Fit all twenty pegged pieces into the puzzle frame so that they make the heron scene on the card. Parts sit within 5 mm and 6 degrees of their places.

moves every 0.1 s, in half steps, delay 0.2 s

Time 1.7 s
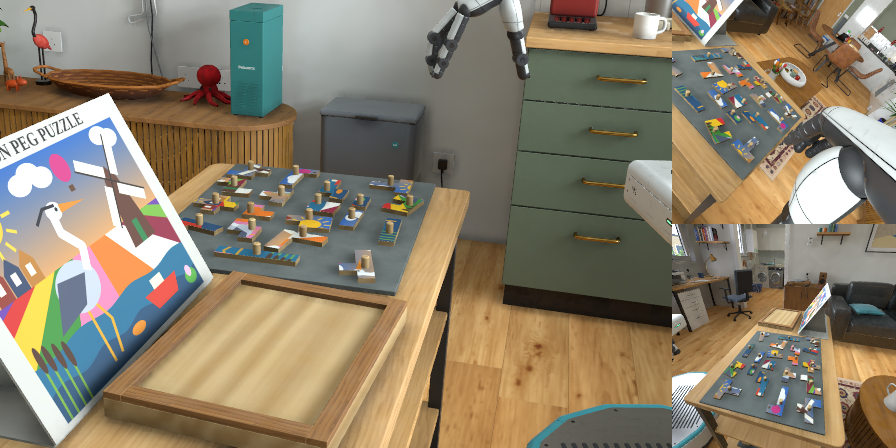C521 R571578650501600500400501495136t521485675i530648677m506649678r482650673l460647646e659471581

hold
B502502500
B506509500
B512518500
B518527500
B523534500
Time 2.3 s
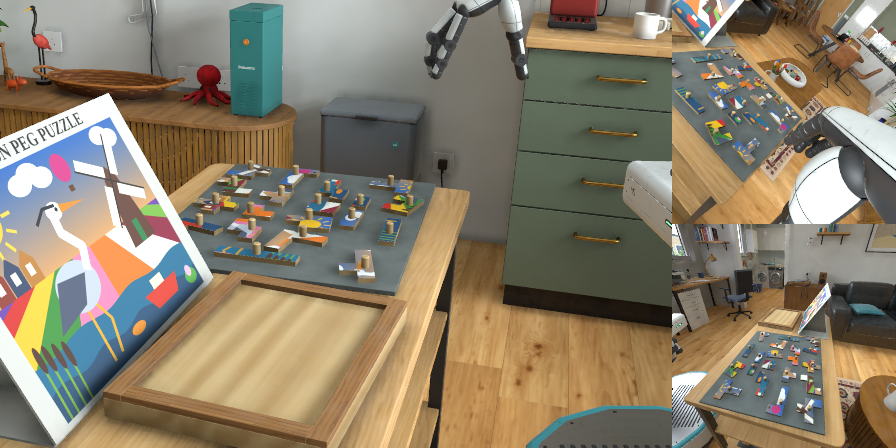C521 R569578648500600500400500496136t521484675i530648677m506649678r482650673l460647646e658471580

R498500498 B527541500
B532547500
B535551500
B537555500
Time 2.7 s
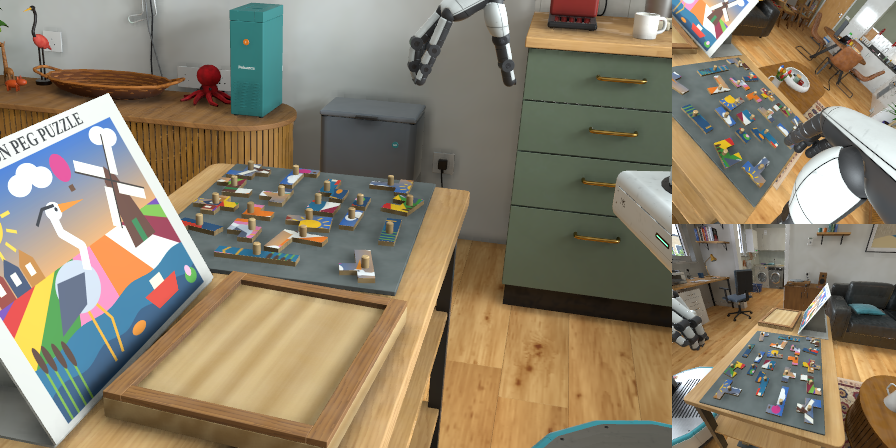C521 R560578632501600500400500496136t521484675i530648677m506649678r482650673l460647646e649471565

B538557499
B538557499
B537554500
B535551500
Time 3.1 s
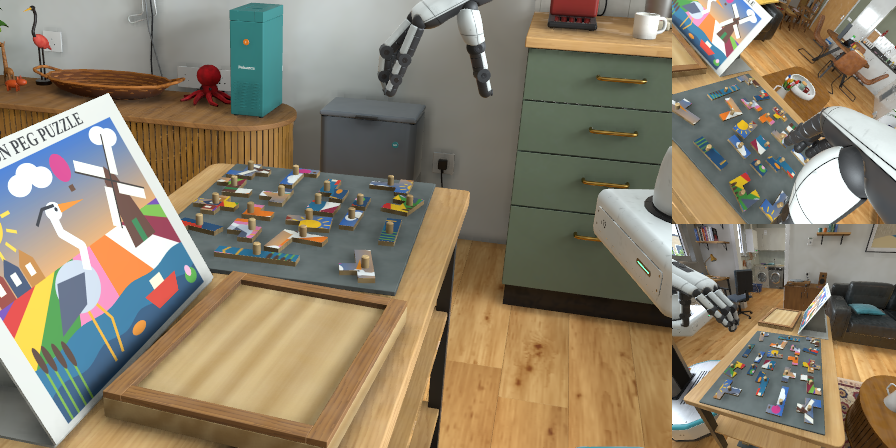C521 R546578611501600500400501496136t521484675i530648677m506649678r482650673l460647646e634471541

B532547500
B528542500
B523534500
B518527500
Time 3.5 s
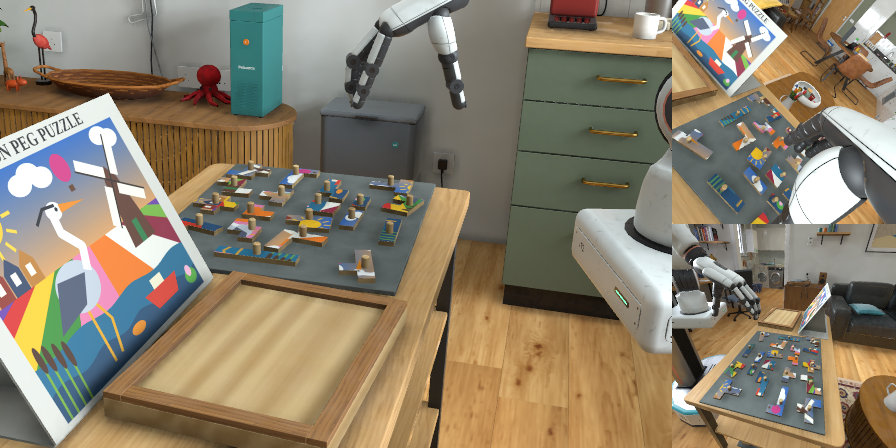C521 R531578585501600500400501496136t521484675i530648677m506649678r482650673l460647646e620471518

B512519500
B506509500
hold
hold
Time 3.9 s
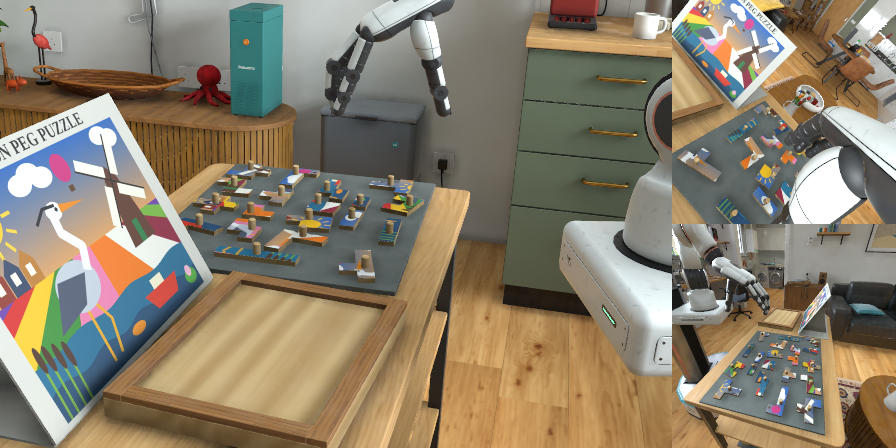C521 R524578574501600500400501496136t521484675i530648677m506649678r482650673l460647646e613471506

hold
R500498498
hold
hold
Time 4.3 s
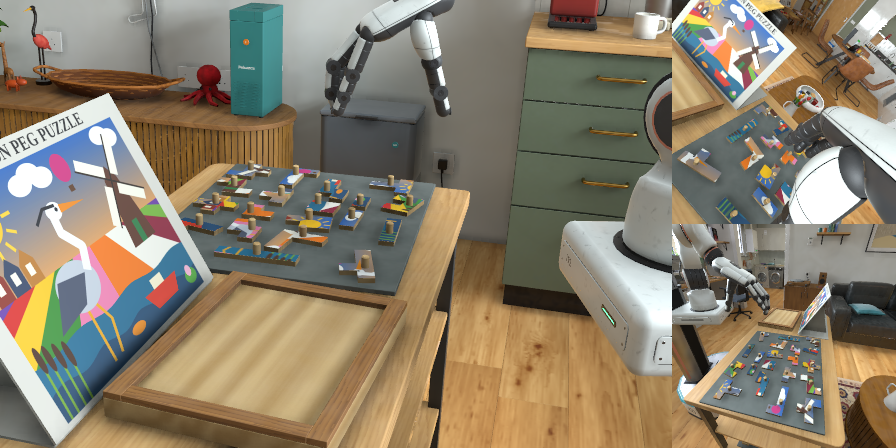C521 R524578575501600500400501496136t521484675i530648677m506649678r482650673l460647646e612471505

hold
R500504500
R500514500e500516500
R500530498e500534498
R500544498e500544500
R500552500e497542503
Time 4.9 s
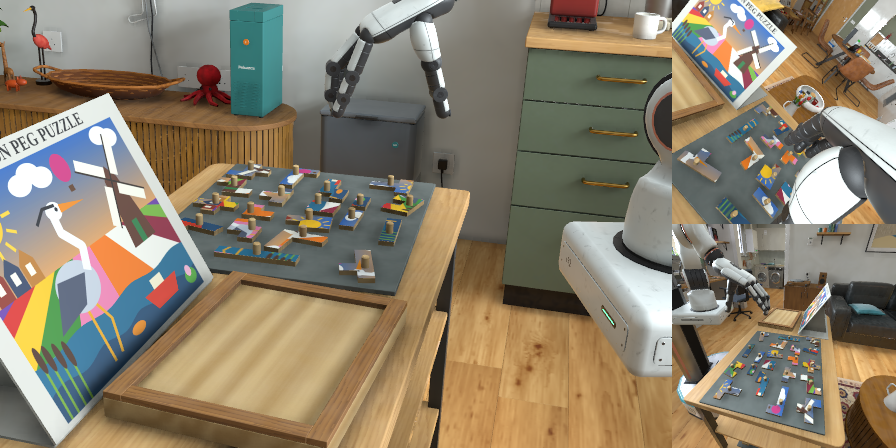C521 R524579575501600500400501496136t521484675i530648677m506649678r482650673l460647646e612472506

R502552500e497542503
R502544500e500542500
R500540498e500542498
R500538498e500542498
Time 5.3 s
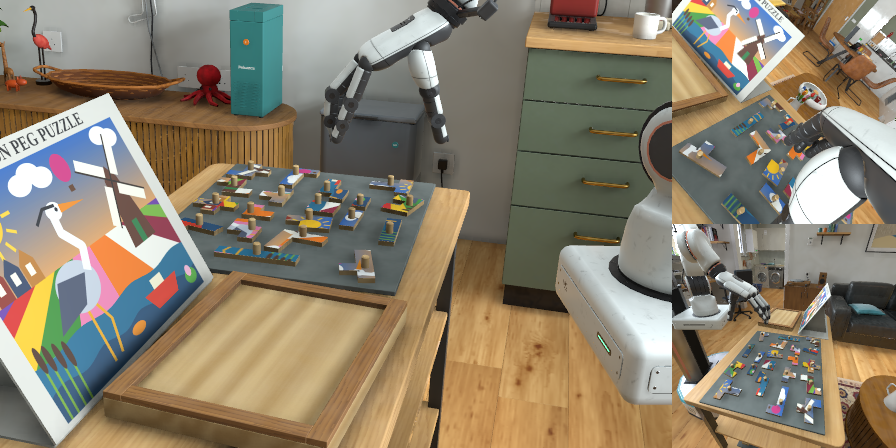C521 R524590575501600500400501496136t521484675i530648677m506649678r482650673l460647646e612481506

R500542498e500542500
R500540500e500542500
R500538500e500542500
R500530500e503542497
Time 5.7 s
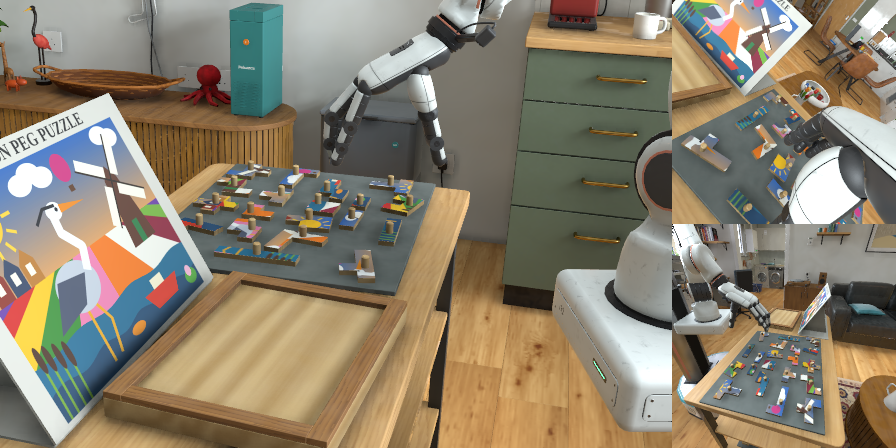C521 R524599575501600500400501496136t521484675i530648677m506649678r482650673l460647646e612490506

R500516500e503530495
hold
hold
hold
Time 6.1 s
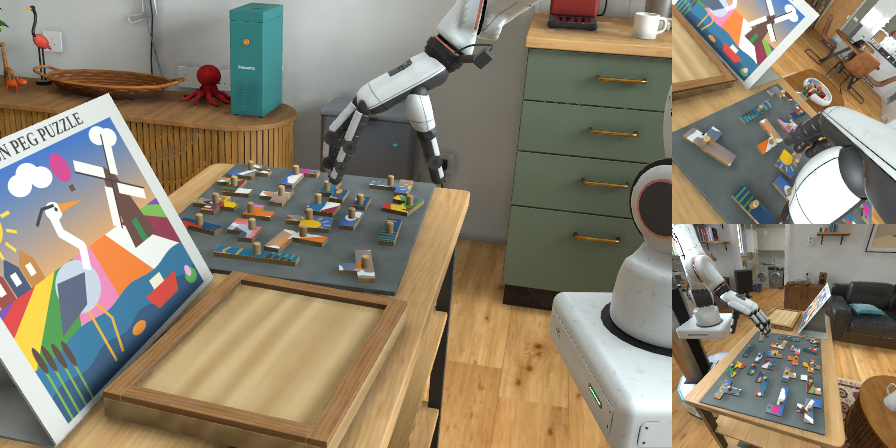C521 R524606575501600500400501496136t521484675i530648677m506649678r482650673l460647646e612499505

hold
hold
Ri499500500m500497500
Ri497500500m500473498r500485502l500497502
Ri494500500m501438479r501441491l502469509
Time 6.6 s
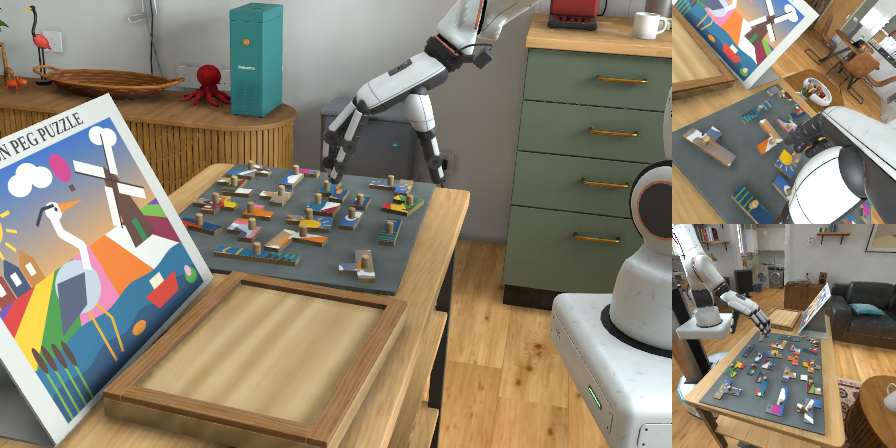C521 R524606575501600500400501496136t521484675i530648677m506649678r482650673l460647646e612499505

Ri493500499m502423446r502416458l509424494
Rm503445439r503429424l510414454
Rm502477457r501468434l505446433
Rr501494465l502485452
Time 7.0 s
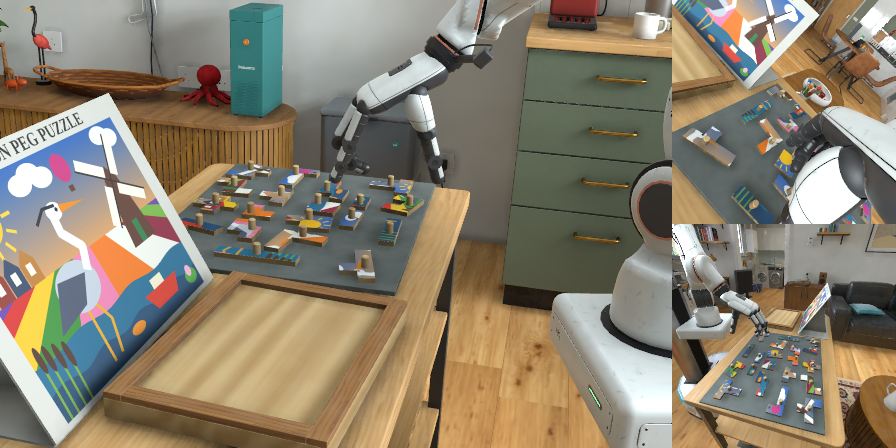C521 R524606575501600500400501496110t521484675i524647677m507585654r483589661l464609655e612499505

Rm500498491l500501479
Ri500501500m500500493r501501497l501501493
R497498503500504500500t500506501i500496500m500500495r501501499
R492498510500514502500t500511501i500490500
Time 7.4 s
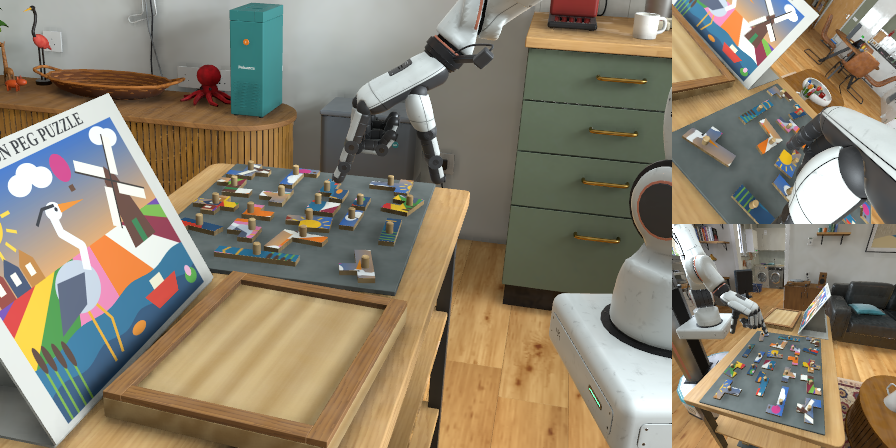C521 R524606575501600500400501496097t521484675i522643678m509562610r485556595l469555589e612499505

R485498519500524502500t500513501i500488500
R480498526500532500500t500513500i500489499
R476498532500542500500t499512500i499488500
R475498537502550500500t499512500i499488500
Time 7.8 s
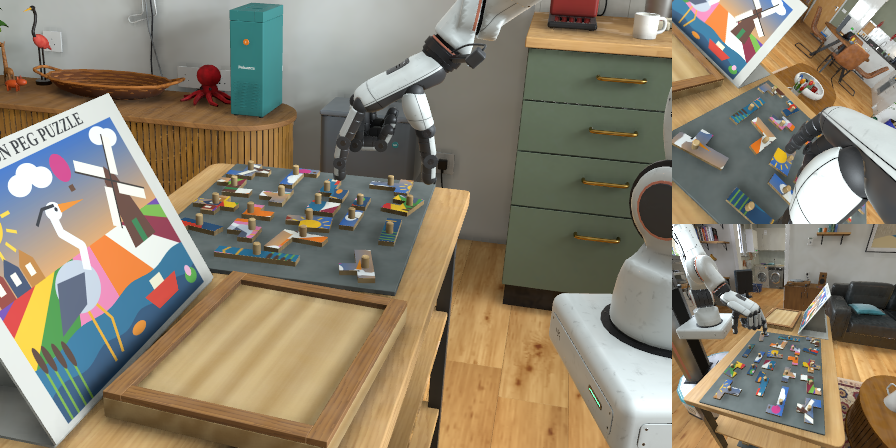C521 R523606577500600500400500503084t522493676i522635678m509562606r486557594l469555585e612499505

R477498538502550500500t500513500i500487500
R480496534502546500500t500512500i500488500
R483496529504540501500t500511500i500488500
R486496526504538501500t500510500i500488500
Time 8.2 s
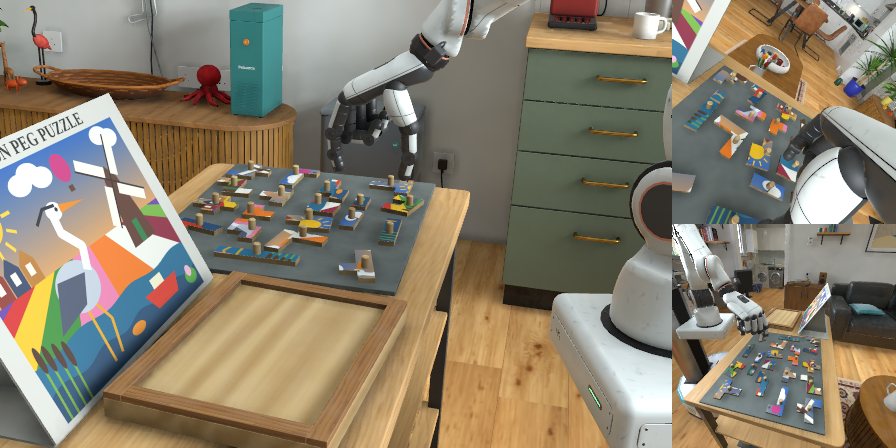C521 R517605585501600498408501539058t521510677i521618678m509562606r486557594l469555585e611499506

R489496522502536498500t500510500i500488500
R491496521502534498500t500510500i500488500
R493498523504534501500t500510500i500488500
R493498523504534501500t500510500i500488500
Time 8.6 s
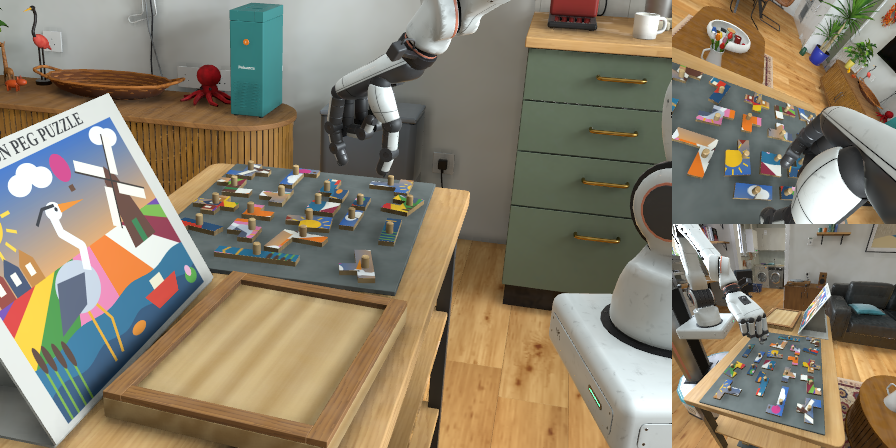C521 R514605590500600498421501562040t521522677i521605678m509562605r486557594l469555585e609499507

R495498523502538498500t500511500i500489500
R497498524500544498500t500511500i500494500
R500496529502550498500t500511500i500496500
R504496530502554498500t500500499i500497499
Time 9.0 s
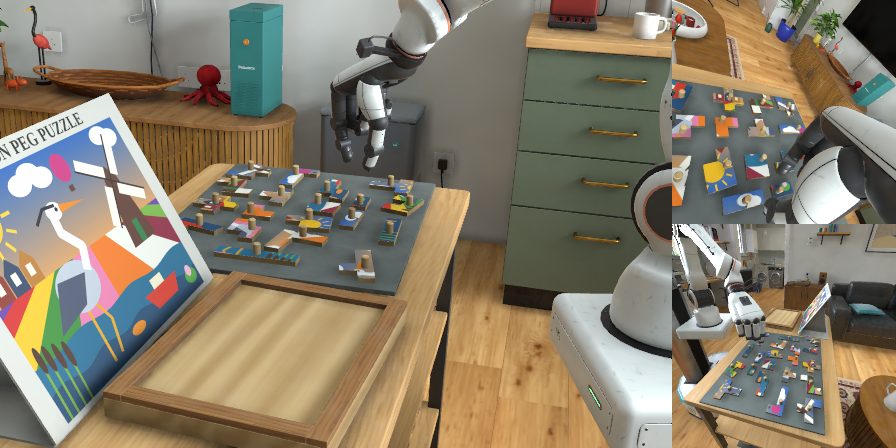C521 R512605596500600499443501582018t521536677i522588678m509562605r486557594l469555585e607499509

R506494530502556498500t501502499i501494499m500500497r500500497l501501497
R508496526502556498500t500503500i500499500m500500501r499500500l501500500
R511498523502554498500t500503501i500502501m500500501
R512498519500544498500t500503501r500500502
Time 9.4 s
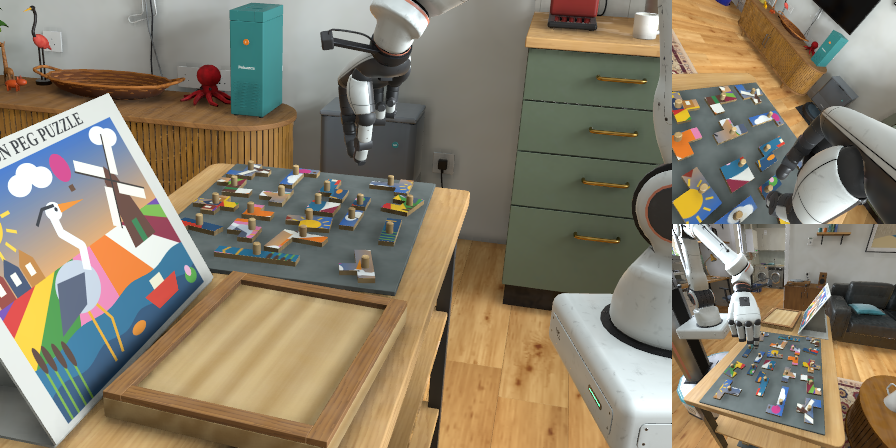C521 R512604602499600499479501598008t521543676i522583678m509562605r486557593l470555584e601500512

R511498515501536496500t500502500i500501500
R510498508501526496500
R507500504500516498500
R505500503500508498500
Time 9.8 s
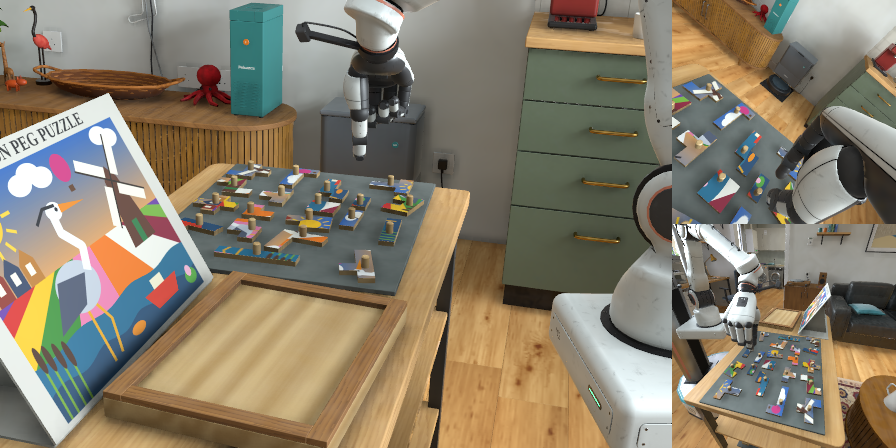C521 R515604606499600500513500599005t521547677i523584678m509562606r486557594l470555585e595502516

R504498501500504498500
R502498500
hold
R500500498500500500500
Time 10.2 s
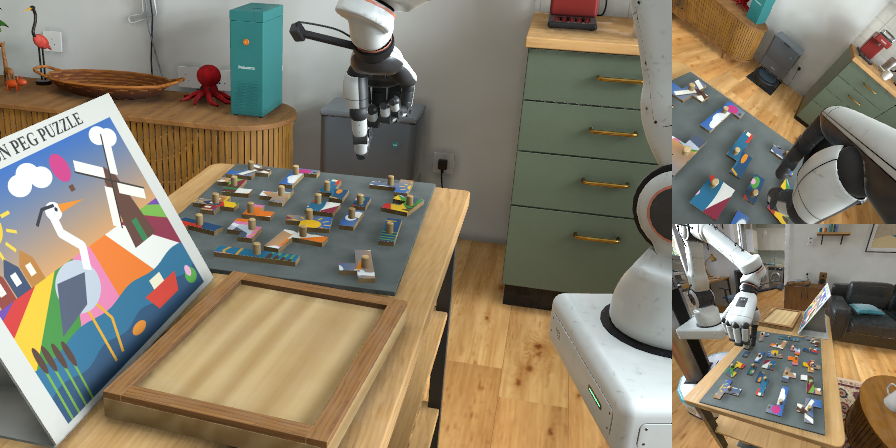C521 R516604607500600500521500598004t522548677i523584678m509562606r486557594l470555585e593503517

hold
R502504500
R502518502
R501538504
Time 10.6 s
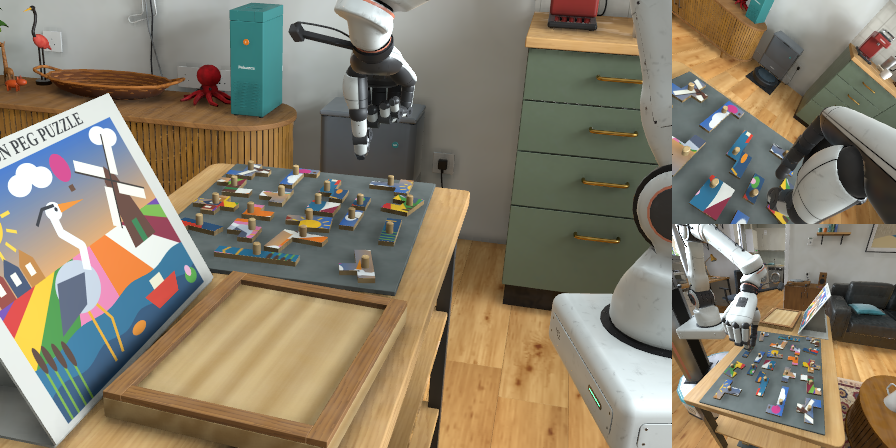C521 R516604607500600500521500598004t522548677i523584678m509562606r486557594l470555585e593503518

R499554506
R498558508
R501546506
R501530504
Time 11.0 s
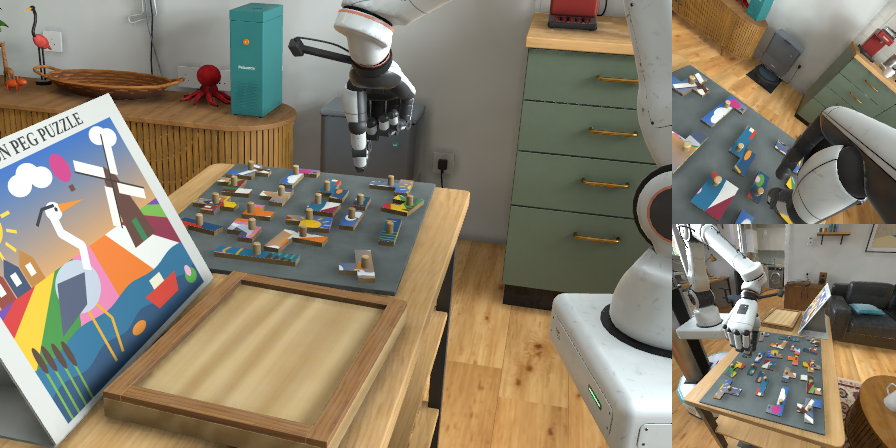C521 R516610608500600500521500598004t522548677i523584678m509562606r486557594l470555585e590504520

R502516502
R502506500
hold
R500498498
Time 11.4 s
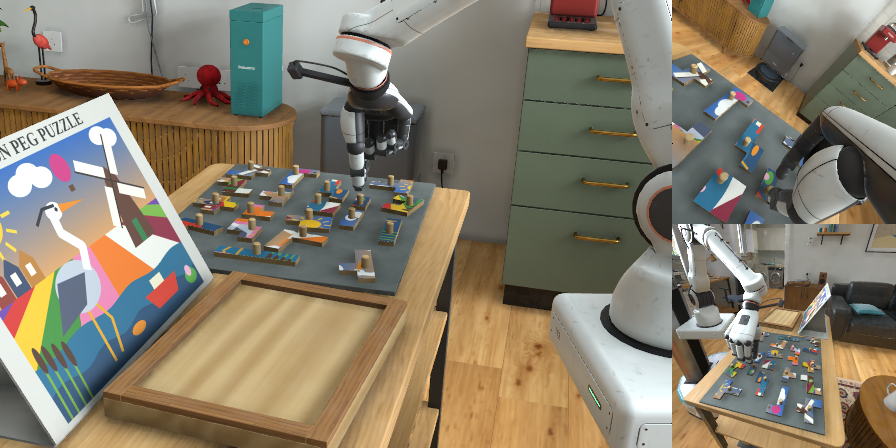C521 R515619609500600500521500598004t522548677i523584678m509562606r486557594l470555585e587505522

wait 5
R502496498
hold
hold
hold
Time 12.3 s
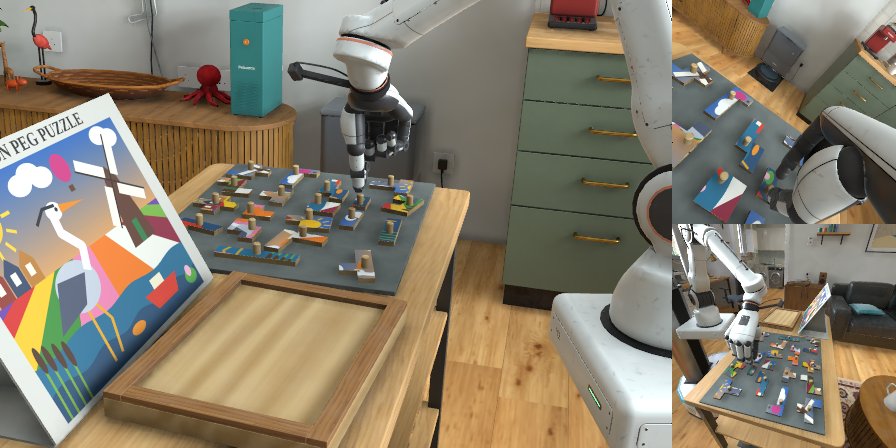C521 R515619609500600500521500598004t522548677i523584678m509562606r486557594l470555585e587505522

R500500500
R502504500500498500500
R504508501
R504510499
R504510499
